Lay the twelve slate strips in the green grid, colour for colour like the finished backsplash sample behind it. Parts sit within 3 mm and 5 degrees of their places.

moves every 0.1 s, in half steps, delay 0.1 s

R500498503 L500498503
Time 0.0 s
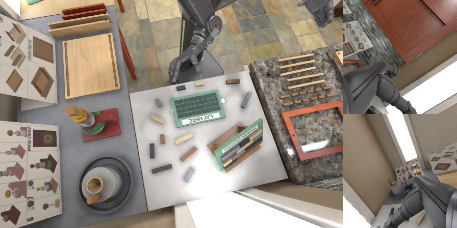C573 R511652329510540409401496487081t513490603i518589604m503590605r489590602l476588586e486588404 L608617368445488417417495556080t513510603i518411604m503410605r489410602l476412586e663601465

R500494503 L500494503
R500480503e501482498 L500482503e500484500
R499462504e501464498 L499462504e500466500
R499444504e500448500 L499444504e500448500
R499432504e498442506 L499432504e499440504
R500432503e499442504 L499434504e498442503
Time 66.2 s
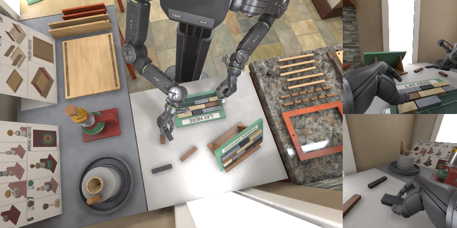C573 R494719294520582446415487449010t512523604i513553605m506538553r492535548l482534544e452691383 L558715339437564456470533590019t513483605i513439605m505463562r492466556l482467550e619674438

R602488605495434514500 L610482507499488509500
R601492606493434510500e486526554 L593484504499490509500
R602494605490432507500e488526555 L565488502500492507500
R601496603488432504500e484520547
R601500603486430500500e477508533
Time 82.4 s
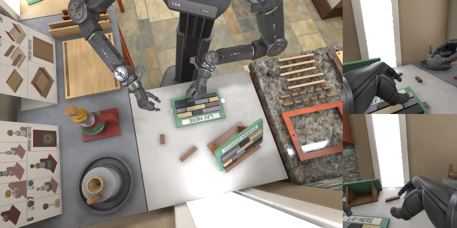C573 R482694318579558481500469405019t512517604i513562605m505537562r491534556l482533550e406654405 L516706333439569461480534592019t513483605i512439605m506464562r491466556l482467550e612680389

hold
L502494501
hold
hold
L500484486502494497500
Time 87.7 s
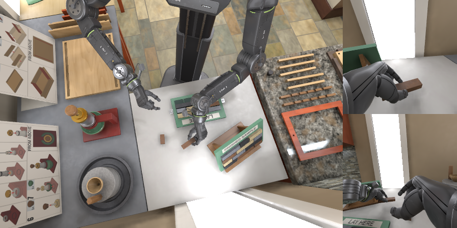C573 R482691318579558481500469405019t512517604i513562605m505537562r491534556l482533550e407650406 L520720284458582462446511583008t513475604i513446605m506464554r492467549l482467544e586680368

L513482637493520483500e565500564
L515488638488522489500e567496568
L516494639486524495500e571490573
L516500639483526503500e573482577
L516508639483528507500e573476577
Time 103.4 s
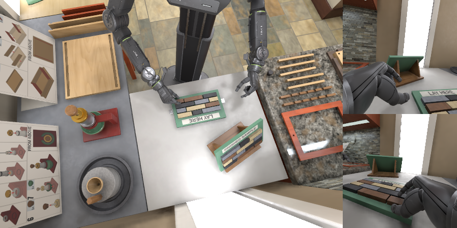C573 R505728337571570490520466408014t514522604i512559605m505538552r492536547l482535543e431676418 L580711340436559450461531587019t512483605i512438605m505463562r492466555l482468550e594663448

R478450487502506494500t499497500m500500502r500499501l500500501
R450438467504510488500t500499500i500501500m500499505r500498503l500499503
R422436447505514486500t501500500m500498506r500499505
R402442428504516483500t501500500m500499506r500499503l501498503
R399450421504518483500i500501500m500500505r500500502l501499503e492494497
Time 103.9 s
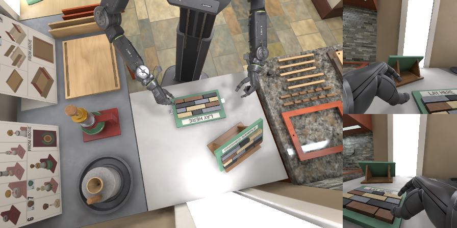C573 R497718331574566487513467406018t512518604i512560605m505536558r492534551l482534546e423671416 L580711340436559450461531587019t512483605i512438605m505463562r492466555l482468550e594663448

R413462426504516483500m500500502r500500502e503502492
R437472440503514485500m500500502
R463482462r500500502l500500502
Rr500500502
Rm500501501
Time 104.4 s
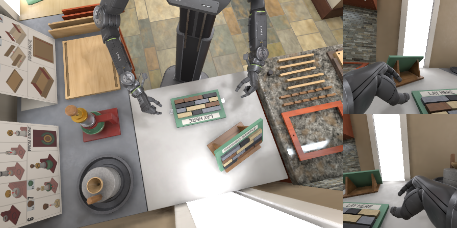C573 R482711318579558482501469405018t513518604i512561605m505536561r492534553l482533549e423670414 L580711340436559450461531587019t512483605i512438605m505463562r492466555l482468550e594663448

Rr500500502
hold
hold
hold
hold
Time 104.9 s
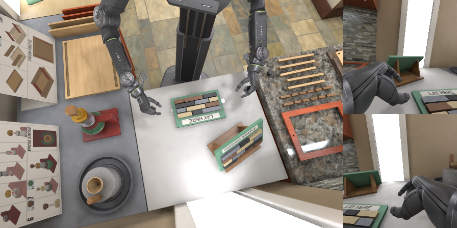C573 R482711318579558481500469405019t513518604i512561605m505537562r492534556l482533550e423670414 L580711340436559450461531587019t512483605i512438605m505463562r492466555l482468550e594663448

R502500501
hold
hold
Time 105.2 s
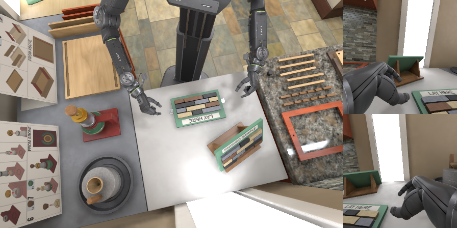C573 R482711318579558481500469405019t513518604i512561605m505537562r492534556l482533550e423671414 L580711340436559450461531587019t512483605i512438605m505463562r492466555l482468550e594663448

R502500501
done
